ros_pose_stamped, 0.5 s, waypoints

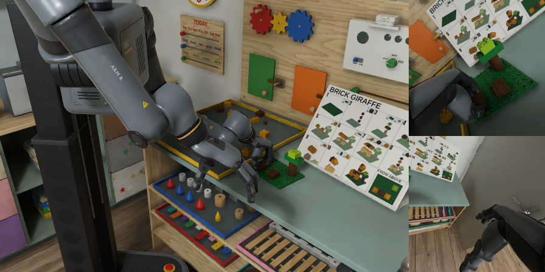R 394 -315 986, 0 0 -100, 100 0 0, 96, tips 17 -13 122, 29 106 123, 6 107 125, -18 107 121. L 498 203 727, 2 1 -100, -73 -69 -2, 25, tips 15 -25 123, 25 -66 124, 6 -67 124, -14 -42 56. Base. Camera 438 -987 1464, -11 88 -47, 99 12 -1
right_pose: {position: {x: 0.3941, y: -0.3154, z: 0.9861}, orientation: {x: 0.707, y: 0.707, z: 0.000, w: 0.000}}
right_gripper: {position: 0.0960}
right_thumb: {thumb_x: 0.0168, thumb_y: -0.0127, thumb_z: 0.1219}
right_index: {index_x: 0.0291, index_y: 0.1060, index_z: 0.1235}
right_middle: {middle_x: 0.0056, middle_y: 0.1070, middle_z: 0.1246}
right_ring: {ring_x: -0.0180, ring_y: 0.1068, ring_z: 0.1211}
left_pose: {position: {x: 0.4982, y: 0.2029, z: 0.7266}, orientation: {x: -0.918, y: 0.396, z: -0.009, w: 0.008}}
left_gripper: {position: 0.0249}
left_thumb: {thumb_x: 0.0146, thumb_y: -0.0253, thumb_z: 0.1228}
left_index: {index_x: 0.0253, index_y: -0.0665, index_z: 0.1245}
left_middle: {middle_x: 0.0056, middle_y: -0.0670, middle_z: 0.1236}
left_ring: {ring_x: -0.0135, ring_y: -0.0425, ring_z: 0.0561}
base: {forward: 0.0000, left: 0.0000, turn_left: 0.000}

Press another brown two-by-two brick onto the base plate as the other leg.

right_pose: {position: {x: 0.3951, y: -0.3151, z: 0.9859}, orientation: {x: 0.707, y: 0.707, z: 0.000, w: 0.000}}
left_pose: {position: {x: 0.4953, y: 0.2046, z: 0.7291}, orientation: {x: -0.918, y: 0.396, z: -0.009, w: 0.010}}
left_gripper: {position: 0.0269}
left_thumb: {thumb_x: 0.0150, thumb_y: -0.0243, thumb_z: 0.1228}
left_index: {index_x: 0.0253, index_y: -0.0676, index_z: 0.1245}
left_middle: {middle_x: 0.0056, middle_y: -0.0681, middle_z: 0.1237}
left_ring: {ring_x: -0.0133, ring_y: -0.0417, ring_z: 0.0567}
